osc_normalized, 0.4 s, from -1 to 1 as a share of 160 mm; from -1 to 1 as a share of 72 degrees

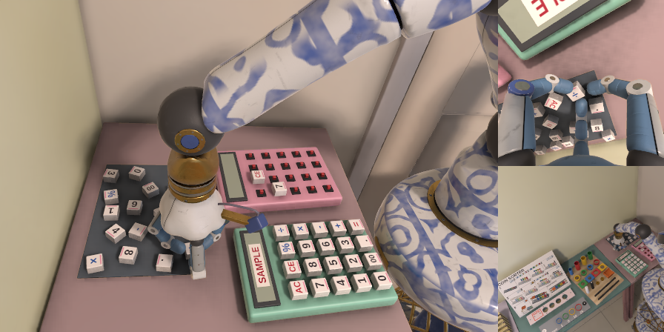R 556 51 14, -1 0 -100, 79 61 -1, 23, tips 0 -21 133, 16 9 132, -17 10 133. Base. Camera 561 385 505, -16 -73 -67, -99 11 11

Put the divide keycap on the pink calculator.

[0.001, 0.001, 0.086, 0.000, 0.000, 0.000, 0.71, 0.000, 0.000, 0.000, 0.000, 0.000, 0.000, 0.000, 0.000, 0.000, 0.000, 0.000, 0.000]
